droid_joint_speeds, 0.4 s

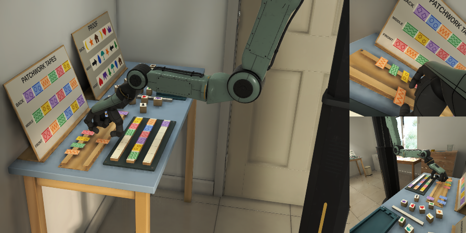R joints -7 7 84 0 -53 0, 632 89 830, 2 0 -100, 99 12 1, 26, tips 22 24 128, 22 88 130, 8 52 90, -13 48 80. Torso joints 772. Base. Camera -183 1212 1565, 40 -81 -43, -89 -45 3

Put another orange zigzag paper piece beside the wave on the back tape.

[0.02, 0.06, -0.12, 0.21, 0.03, -0.37, 0.77, 0.000, 0.000, 0.000, 0.000, 0.000, 0.000, 0.000, 0.000, 0.000, 0.000, 0.000, 0.000, 0.000, 0.000, 0.000, 0.000]
